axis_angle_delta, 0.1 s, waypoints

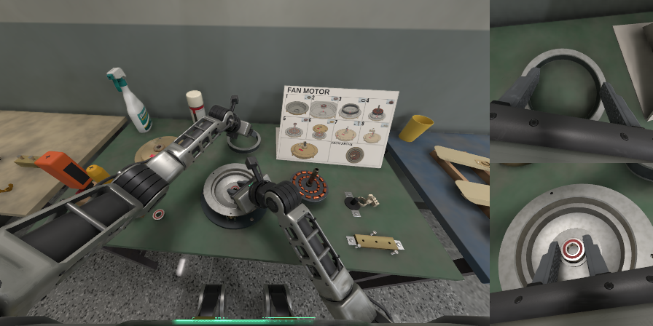R 406 29 47, 54 53 -65, 71 -71 1, 33. L 676 2 68, 61 -34 -72, -49 -87 0, 86. Base. Head 0 49. Camera 117 0 497, 66 0 -75, 0 -100 0

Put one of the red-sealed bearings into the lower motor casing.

right position: -0.2 -0.1 -1.6; rotation: -0.68 0.73 0.05 1.0; gripper: 0.0
left position: 0.0 0.1 0.0
base: 0.0 0.0 0.0
head: 0.0 -0.2
